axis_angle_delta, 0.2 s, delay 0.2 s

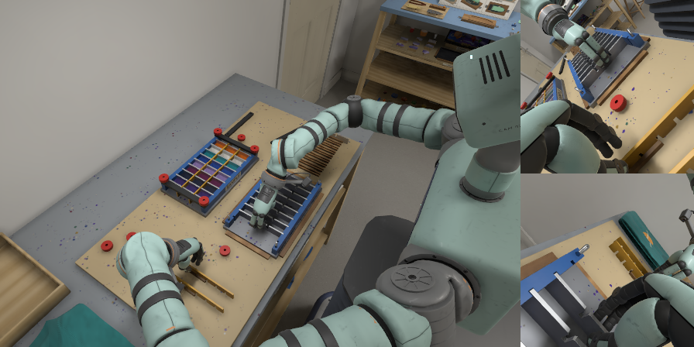R 435 86 48, 7 4 -100, -1 100 4, 9, tips 12 29 104, 20 50 105, 5 50 105. L 501 289 56, 0 0 -100, 0 100 0, 11, tips 12 -27 105, 20 -51 105, 6 -51 105. Base. Camera 195 530 784, 34 -59 -73, -84 -54 5

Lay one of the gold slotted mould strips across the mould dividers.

right position: 0.0 -0.5 2.1; gripper: 1.1; thumb: 0.0 -0.1 0.0; index: 0.0 0.1 0.0; middle: 0.0 0.0 0.0
left position: 0.0 0.0 -0.9; gripper: 1.1; thumb: 0.0 0.0 0.0; index: 0.0 0.0 0.0; middle: 0.0 0.0 0.0
base: 0.0 0.0 0.0
